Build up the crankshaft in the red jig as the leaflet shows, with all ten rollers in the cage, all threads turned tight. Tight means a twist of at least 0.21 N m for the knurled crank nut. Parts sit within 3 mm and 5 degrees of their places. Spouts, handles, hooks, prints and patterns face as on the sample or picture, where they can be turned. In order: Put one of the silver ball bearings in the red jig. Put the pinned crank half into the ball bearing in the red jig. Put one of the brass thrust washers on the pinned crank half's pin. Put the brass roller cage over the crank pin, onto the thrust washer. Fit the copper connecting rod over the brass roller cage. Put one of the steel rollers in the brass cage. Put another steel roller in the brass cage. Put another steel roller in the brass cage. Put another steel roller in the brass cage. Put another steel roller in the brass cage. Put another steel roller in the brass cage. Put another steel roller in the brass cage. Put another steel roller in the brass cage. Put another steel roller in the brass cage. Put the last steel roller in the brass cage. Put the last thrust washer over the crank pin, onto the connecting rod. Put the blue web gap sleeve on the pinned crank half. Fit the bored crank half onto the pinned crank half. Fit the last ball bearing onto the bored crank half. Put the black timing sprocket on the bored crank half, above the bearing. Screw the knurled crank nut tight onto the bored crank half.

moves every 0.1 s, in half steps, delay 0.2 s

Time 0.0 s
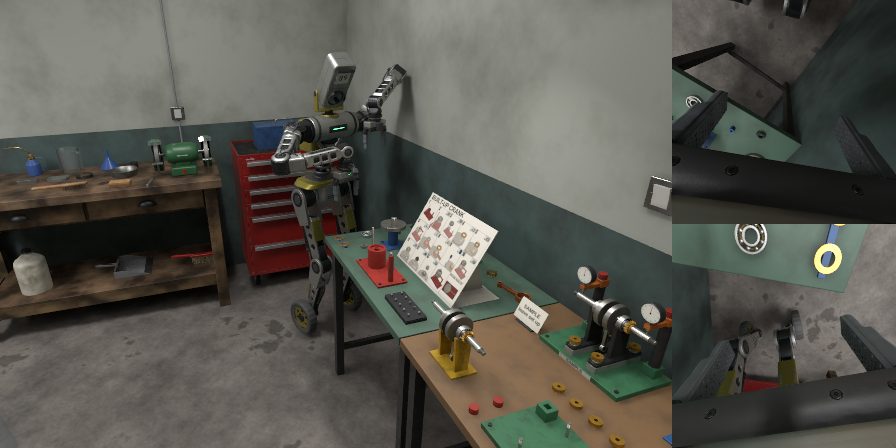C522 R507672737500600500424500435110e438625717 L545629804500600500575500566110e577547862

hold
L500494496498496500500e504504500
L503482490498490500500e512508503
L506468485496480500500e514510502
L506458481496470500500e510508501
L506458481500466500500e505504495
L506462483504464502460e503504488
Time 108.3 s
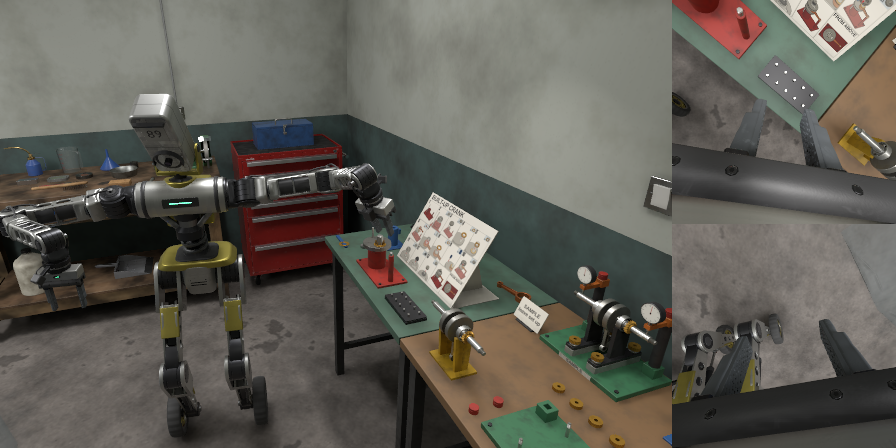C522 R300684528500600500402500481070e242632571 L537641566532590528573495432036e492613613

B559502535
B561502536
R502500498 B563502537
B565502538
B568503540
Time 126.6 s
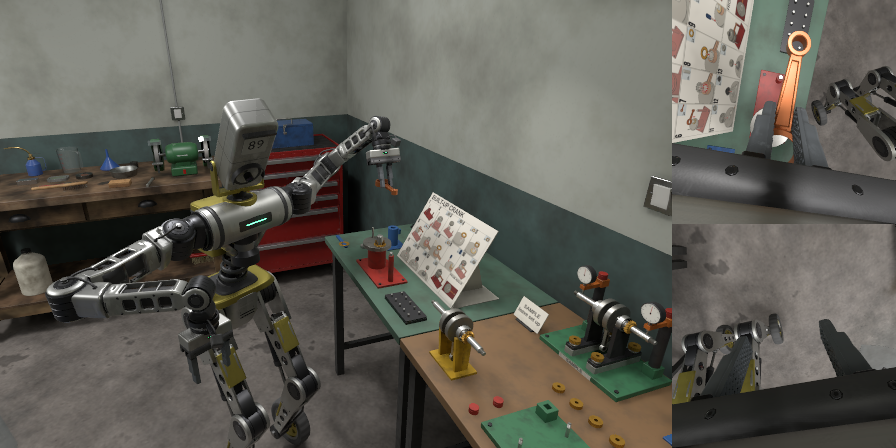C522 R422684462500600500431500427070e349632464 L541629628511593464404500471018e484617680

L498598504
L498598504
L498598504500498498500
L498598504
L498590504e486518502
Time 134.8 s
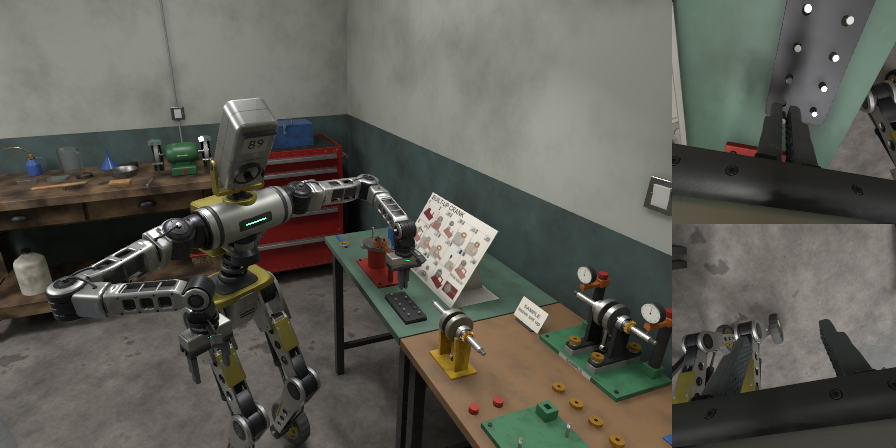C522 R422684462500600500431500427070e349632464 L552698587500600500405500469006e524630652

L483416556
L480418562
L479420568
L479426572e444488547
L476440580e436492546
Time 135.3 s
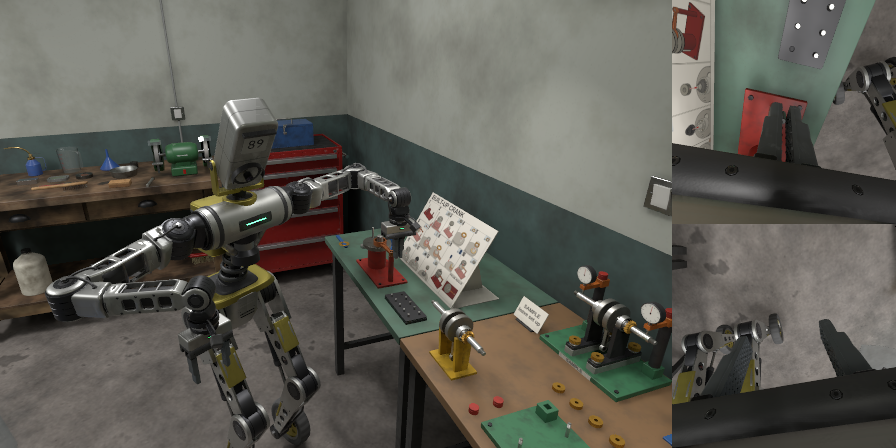C522 R422684462500600500431500427070e349632464 L548675603500600500405500469006e512623665

L473454589e426492547
L472470595e416490546
L472492591500498500500e415492538
L479524568e432496526
L489550541e456496515
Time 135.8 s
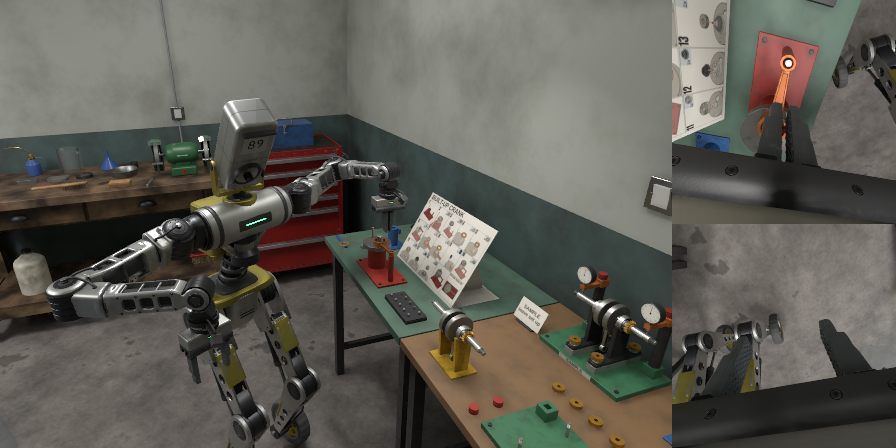C522 R422684462500600500431500427070e349633464 L540665629500600500405500468006e491621678

L496554518e479500507
L499546506
L502530500
L500518500
hold
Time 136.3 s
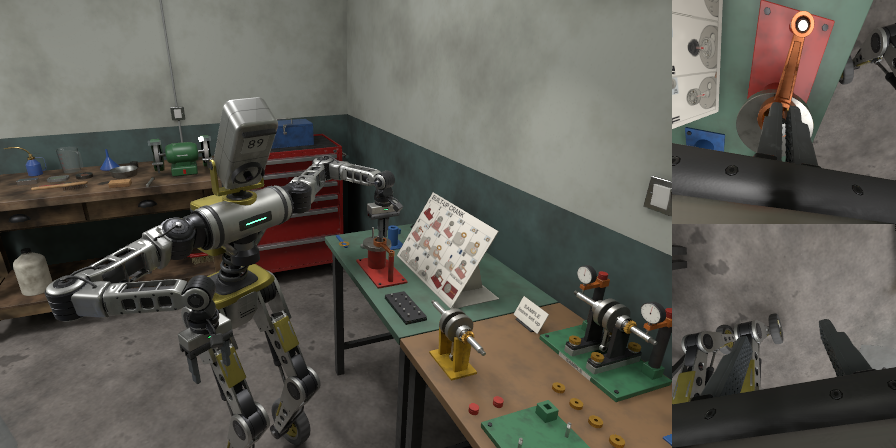C522 R422684462500600500431500427070e349632464 L539676633500600500405500468006e485621680

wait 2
L500500500
L500502504
L499506506
L500508504
L500510500
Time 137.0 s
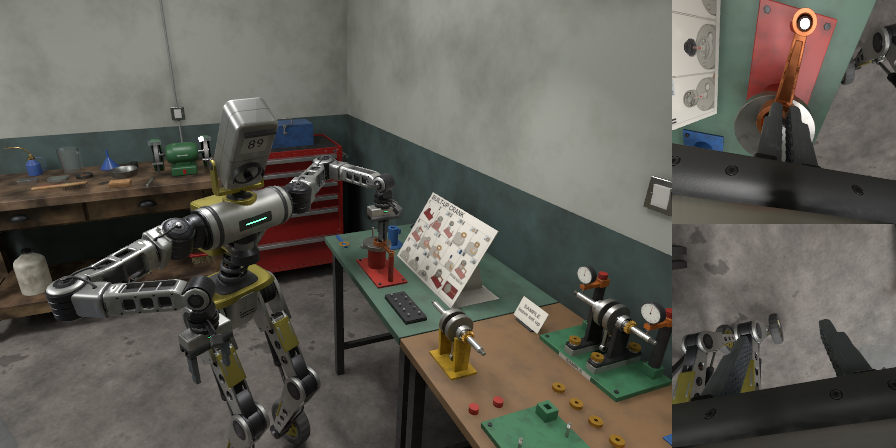C522 R422684462500600500431500427070e349632464 L539677633500600500405500468006e484621680

L500510500
L500510500
L500508500
L500506500
hold
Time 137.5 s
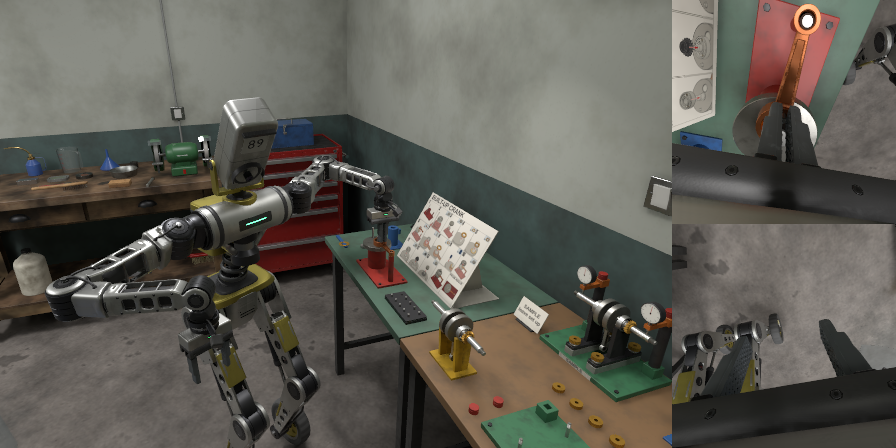C522 R422684462500600500431500427070e349632464 L539680633500600500405500468006e484620680

hold
hold
L500500500500500502510
L500500500500500502508
hold
hold
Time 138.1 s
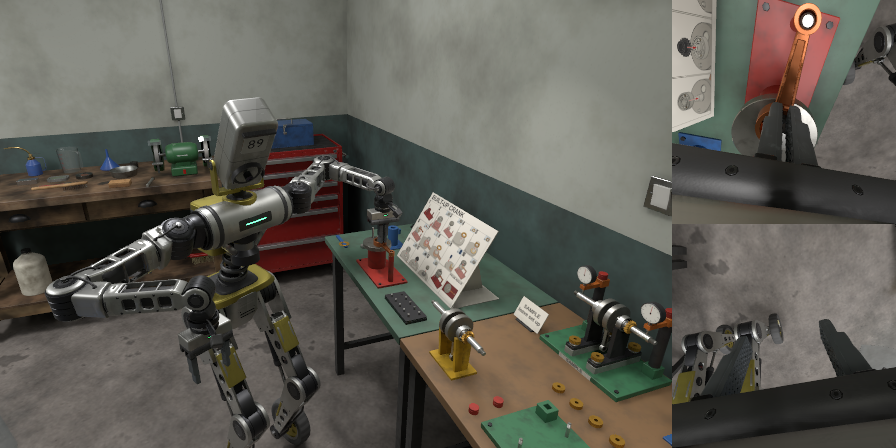C522 R422684462500600500431500427070e349632464 L539680633499600500405499468014e485620680

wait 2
L500488500
L500472498
L501450490
L501440476500500500505
L505464446
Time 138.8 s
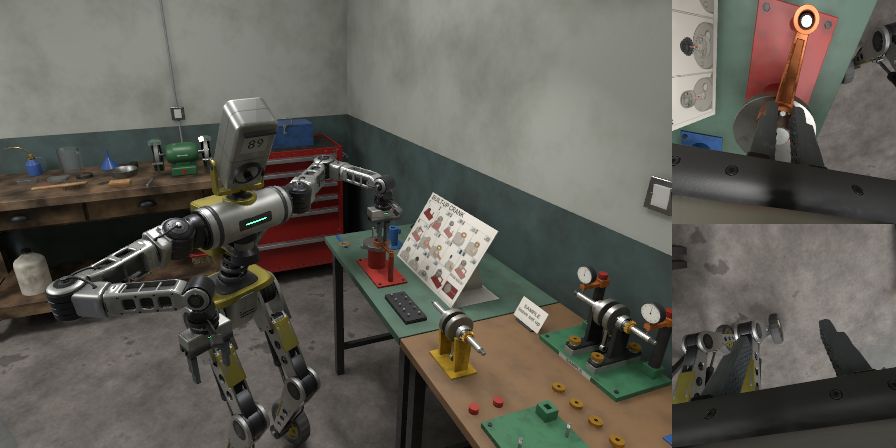C522 R422684462500600500431500427070e349632464 L539676633499600500405499468014e485620680

L509498416e567510476
L508522402500502500500e579518468
L509530400
L509532400
L508534402
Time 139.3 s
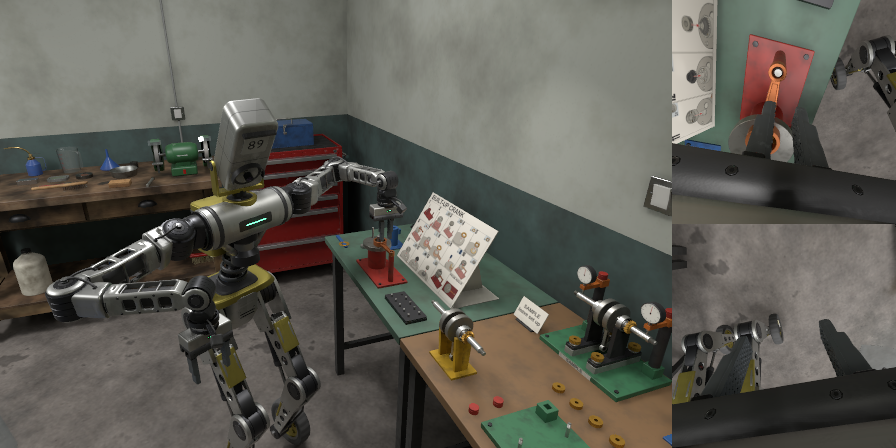C522 R422684462500600500431500427070e349632464 L541672614500600500405500469019e503623672

L508540408
L506546418
L505556442
L502562468
L501566488
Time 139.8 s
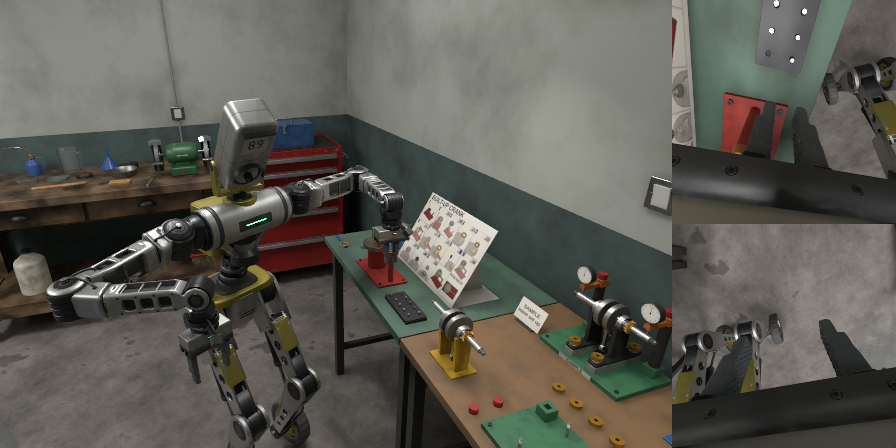C522 R422684462500600500431500427070e349632464 L543684589500600500405500469019e521628656

L500562498
L500554500
L500544500
L500530500
L500514500
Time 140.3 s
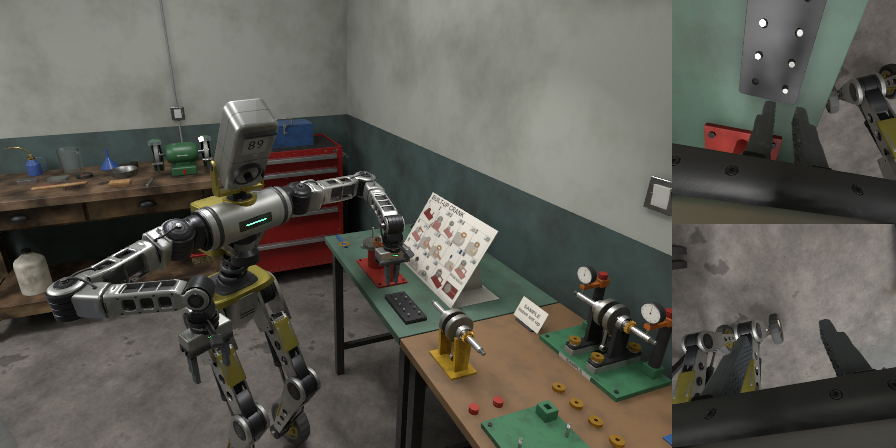C522 R422684462500600500431500427070e349632464 L543700586500600500405500469019e523631654

L500506502
hold
hold
hold
L500510500
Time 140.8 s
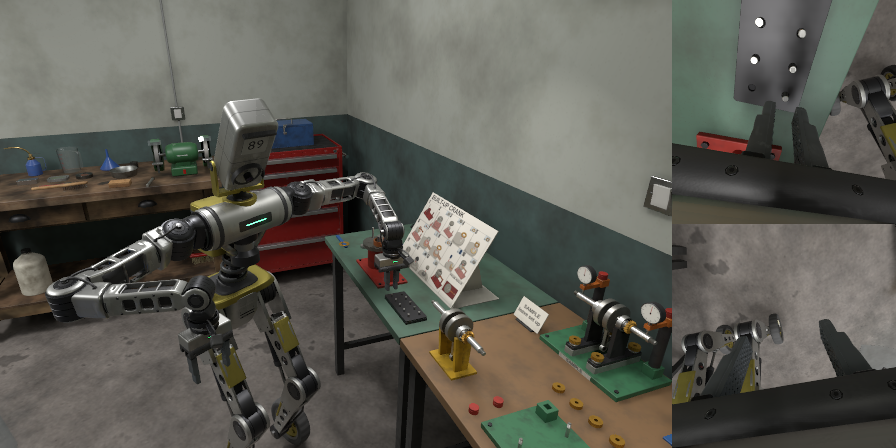C522 R422684462500600500431500427070e349632464 L543703586500600500405500469019e523631654

L500520500
L500524498
L500522500
L500514500
hold
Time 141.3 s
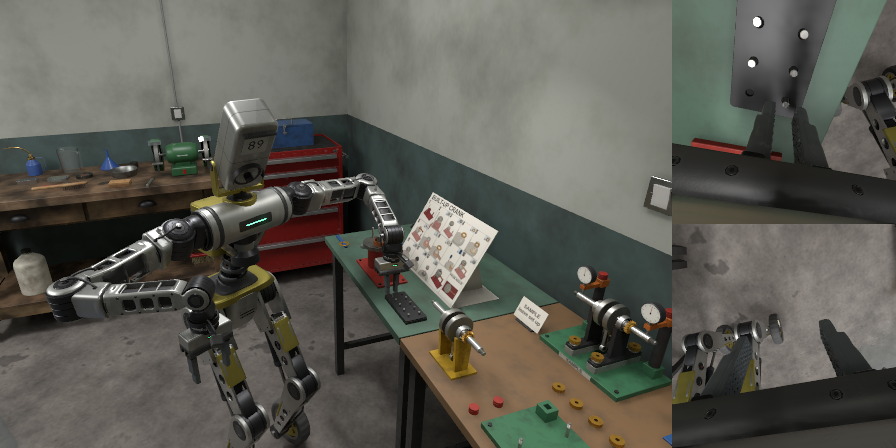C522 R422684462500600500431500427070e349632464 L543708587500600500405500469019e524632653

hold
L500500500500500498488
hold
hold
L500500500500500502497
hold
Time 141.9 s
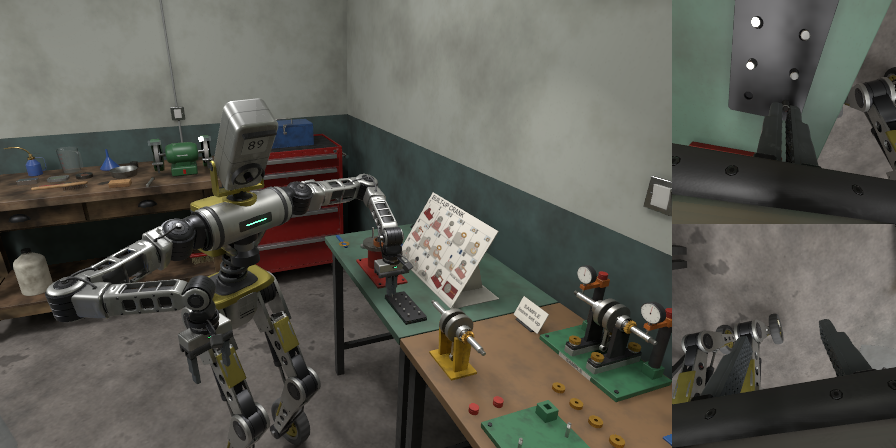C522 R422684462500600500431500427070e349632464 L543709586501600500405501469006e524632653

hold
L500500500500500500506
hold
hold
hold
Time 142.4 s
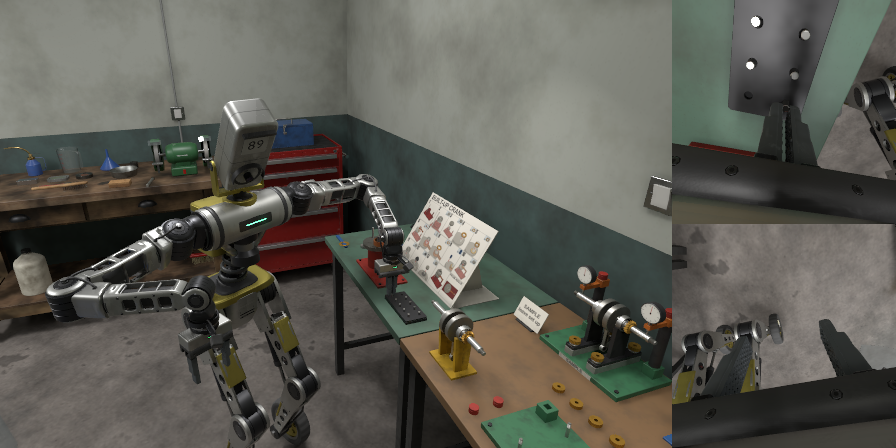C522 R422684462500600500431500427070e349632464 L543709586500600500405500469006e524632653

hold
L500488500
L500472500
L500448500
L500428502
L499416506
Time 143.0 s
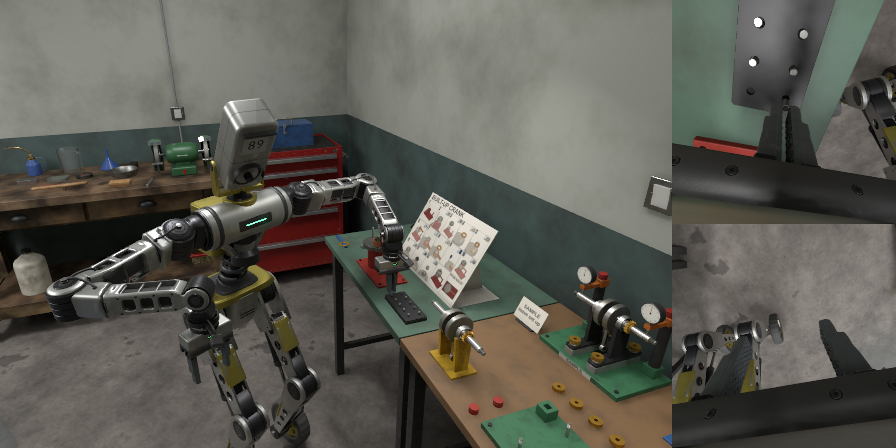C522 R422684462500600500431500427070e349632464 L543702586500600500405500469006e523631654

L498416516500500500500
L495424544
L489436569
L487450587
L486460595e419484564
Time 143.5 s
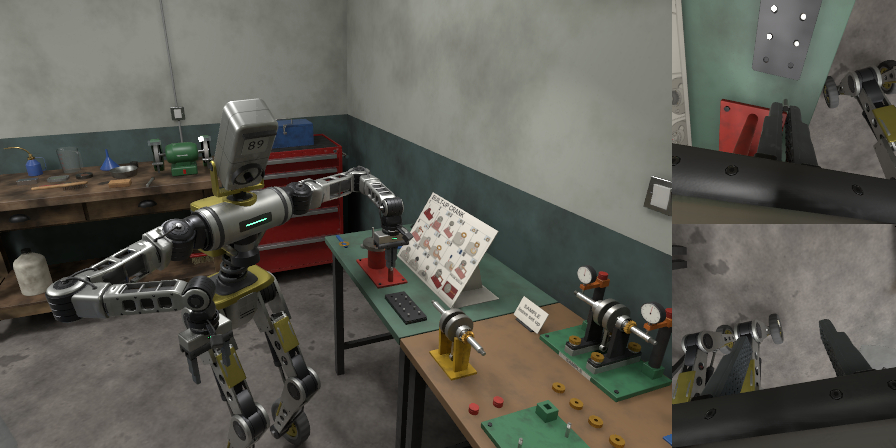C522 R422684462500600500431500427070e349632464 L542681596501600500405500469006e515625663

L488462599
L488462599
L488462599
L488462599
L488466599
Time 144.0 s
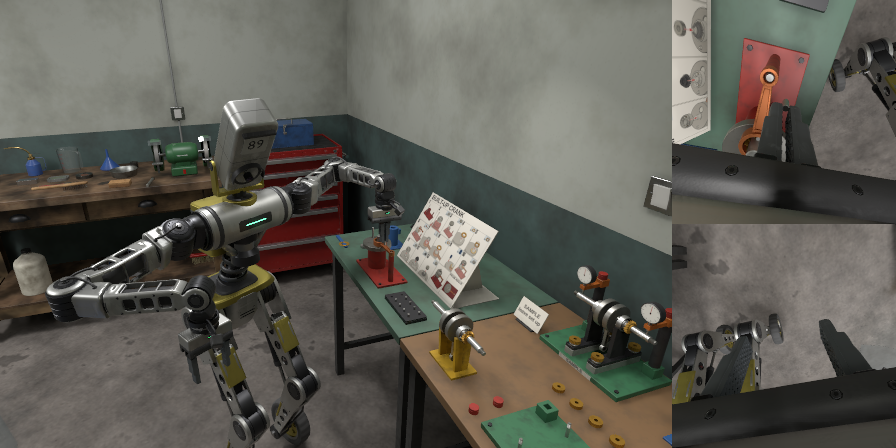C522 R422684462500600500431500427070e349632464 L538670623500600499405500469006e491621677

L488476595e427502519
L491508573
L494540546
L497552522
L499548508
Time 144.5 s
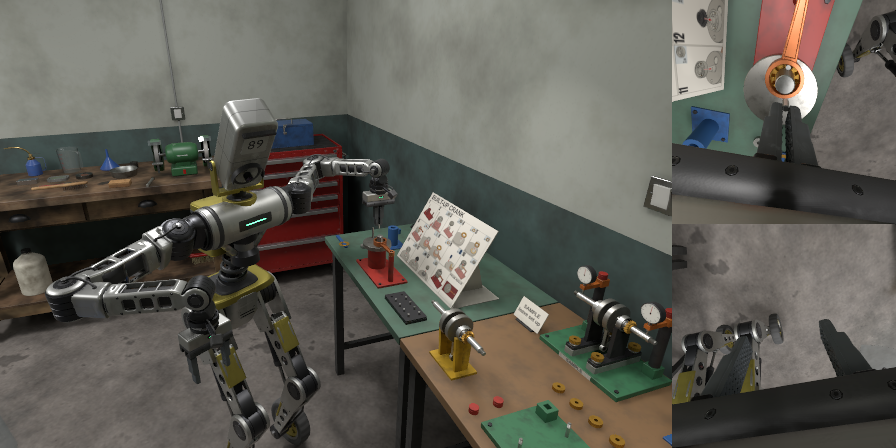C522 R422684462500600500431500427070e349632464 L535669644500600499405500469006e474620682

L500532500
L500516498
hold
hold
hold
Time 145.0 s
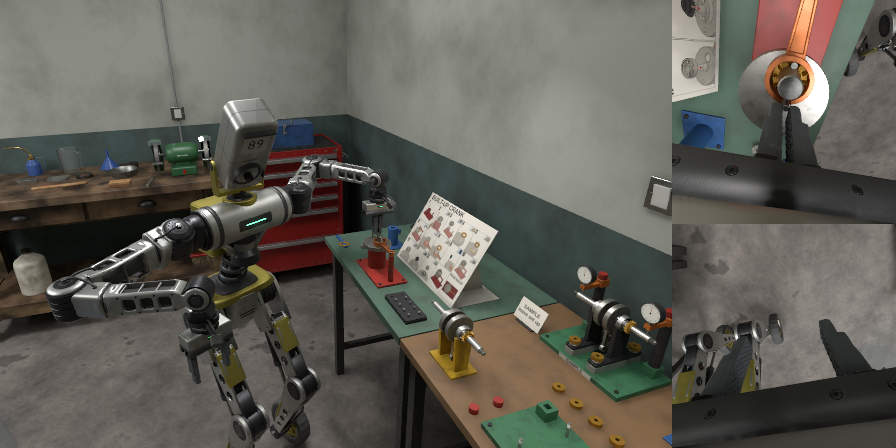C522 R422684462500600500431500427070e349632464 L535677645500600500405500469006e473620682

L502500498
L502502496500502500500
L503504494500504500500
L502508496
L500510500
L500512500e498508502
L500510500
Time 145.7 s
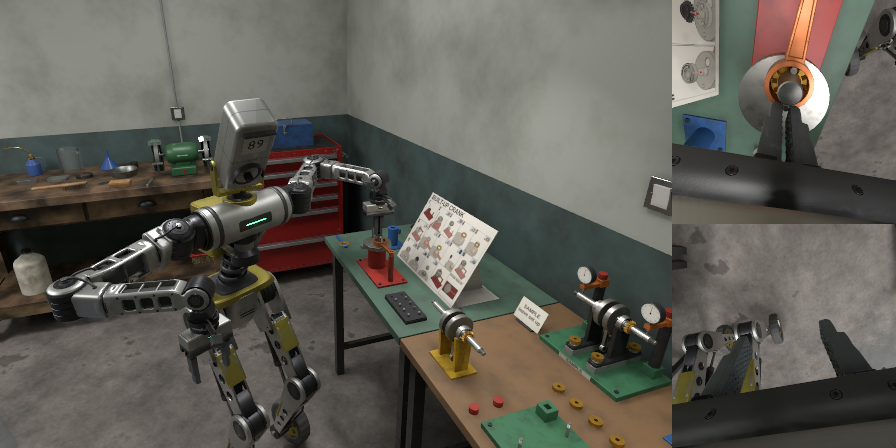C522 R422684462500600500431500427070e349632464 L536678644500600500404500471006e474620682

L500508500
L500506500
hold
hold
hold
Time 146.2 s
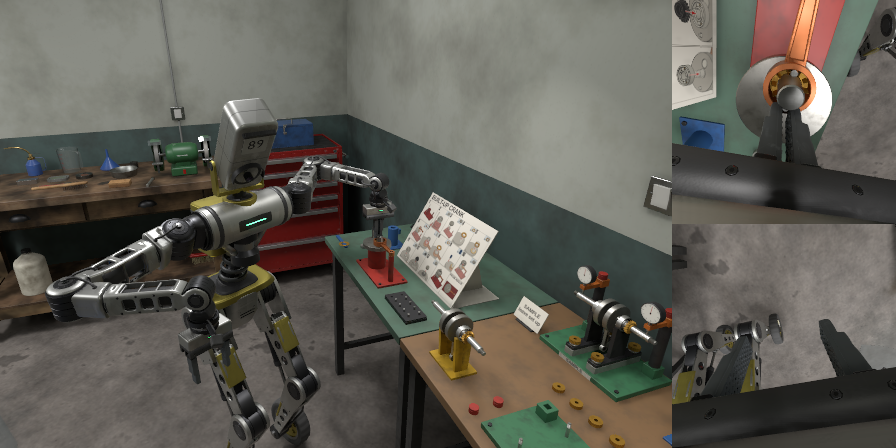C522 R422684462500600500431500427070e349632464 L536680644500600500404500471006e474621682

L500500500500500500510
L500500500500500500508
hold
hold
hold
hold
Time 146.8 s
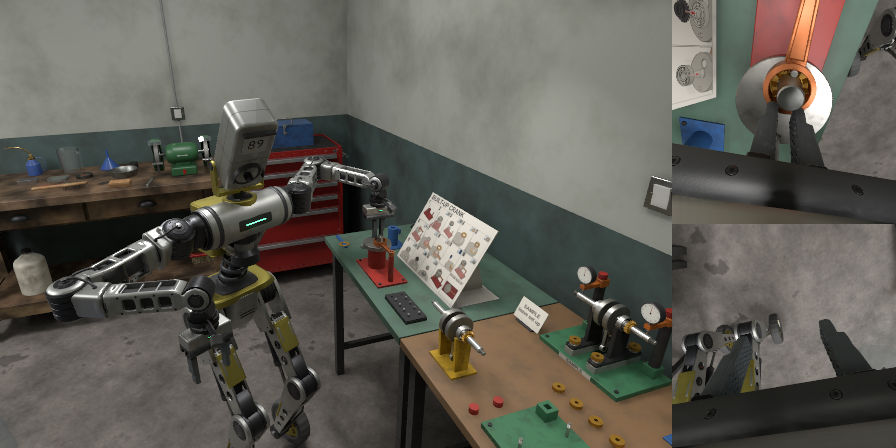C522 R422684462500600500431500427070e349632464 L536680644500600500404500471014e474621682

L500488500
L500472500
L503452492500498500500
L506440481500494500505
L516458452500486500500e545500492
L524486422500478500500e575508483
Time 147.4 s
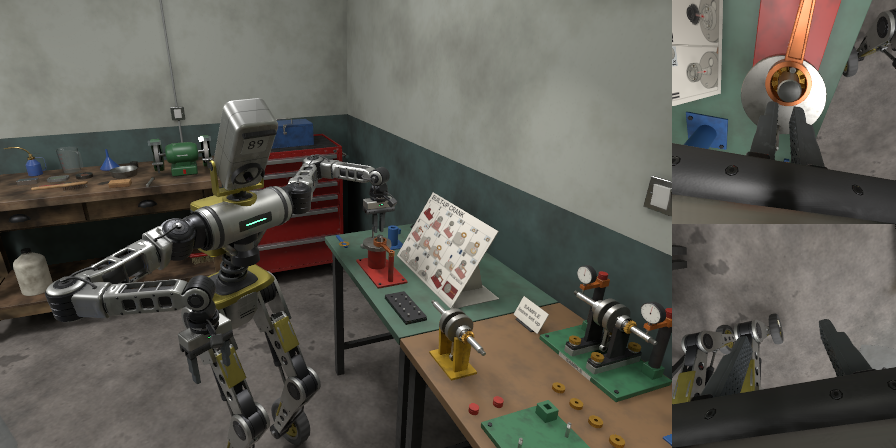C522 R422684462500600500431500427070e349632464 L537671642500600500405500469016e476620682

L530508405500474500500
L532520403500472500500
L530524405500472500500
L530524405500472500500
L532524405500472500500
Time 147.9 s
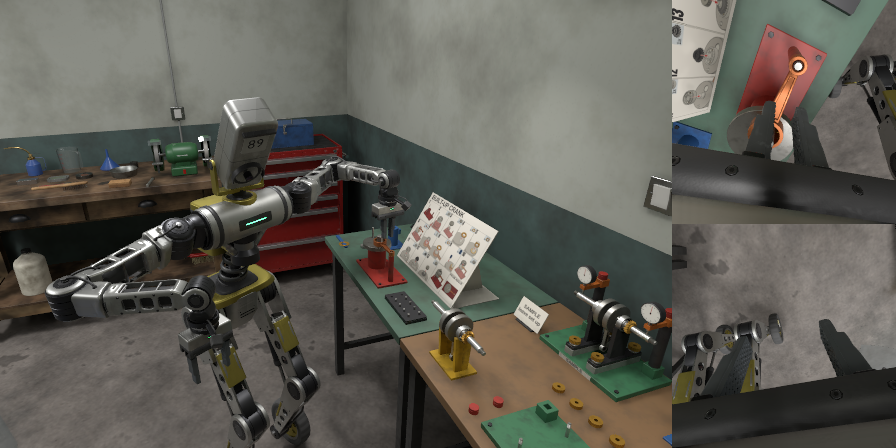C522 R422684462500600500431500427070e349632464 L545673615500600500416500445019e499621674

L532522403498472500500
L530522403498472500500
L530524407500474498500
L529530413500476498500
L526538423498478500500
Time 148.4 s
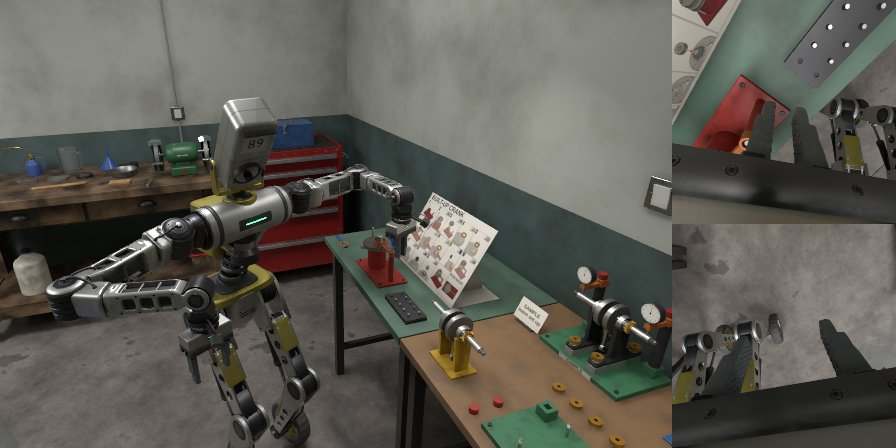C522 R422684462500600500431500427070e349632464 L552679592500600501431500427019e521626656

L519550448498484500500
L510562471500490498500
L503564488
L500562498
L500554502
